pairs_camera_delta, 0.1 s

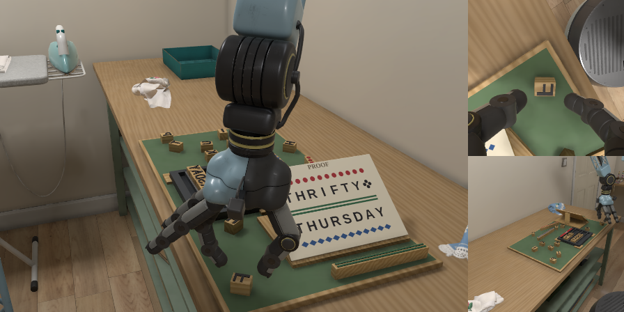R 12 149 673, -5 90 42, -97 -15 20, 45, tips 0 -35 176, 30 125 157, 0 33 178, -30 125 157. Camera 484, 1 -91 -41

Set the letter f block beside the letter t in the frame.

position x=+0 y=+1 z=-1 rotation rx=-0.2 ry=-0.5 rz=-0.4 grip=+1 thumb thumb_x=+0 thumb_y=+0 thumb_z=+0 index index_x=+0 index_y=+0 index_z=+0 middle middle_x=+0 middle_y=+0 middle_z=+0 ring ring_x=+0 ring_y=+0 ring_z=+0
